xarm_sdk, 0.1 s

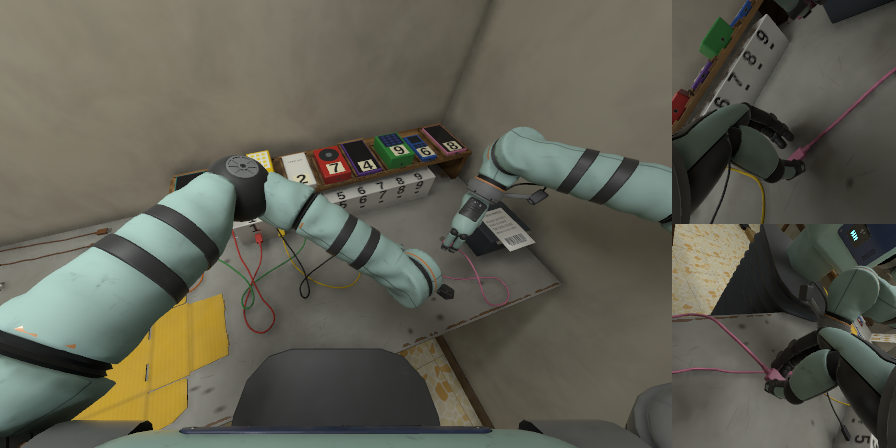R 380 -258 108, 0 0 -100, -70 71 0, 12, tips 13 25 104, 20 50 105, 6 49 105. L 360 -139 23, 1 1 -100, -100 8 -1, 26, tips 13 -21 105, 20 -59 105, 5 -59 105. Base. Head 0 48. Camera 123 -3 534, 59 0 -81, 0 -100 0
right.set_servo_cartesian([380.0, -257.7, 108.0, -180.0, 0.1, -135.2])
right.set_gripper_position(122)
right.move_thumb(13.5, 25.3, 104.3)
right.move_index(20.3, 49.8, 104.8)
right.move_middle(6.3, 49.1, 105.5)
left.set_servo_cartesian([359.8, -138.9, 23.3, -179.7, 0.3, -94.6])
left.set_gripper_position(270)
left.move_thumb(12.9, -20.5, 104.6)
left.move_index(19.8, -58.7, 105.5)
left.move_middle(5.0, -58.7, 105.3)
base.move(0.0, 0.0, 0.0)
head.move(-0.1, 48.1)

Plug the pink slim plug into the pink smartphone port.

right.set_servo_cartesian([380.0, -257.9, 107.8, -180.0, 0.2, -135.2])
right.set_gripper_position(2)
right.move_thumb(14.9, 46.8, 96.1)
right.move_index(18.5, 41.3, 101.7)
right.move_middle(4.7, 37.1, 99.5)
left.set_servo_cartesian([359.8, -138.9, 14.7, -179.6, 0.2, -94.6])
left.set_gripper_position(273)
left.move_thumb(13.0, -20.2, 104.6)
left.move_index(19.7, -58.6, 105.8)
left.move_middle(5.0, -58.9, 105.8)
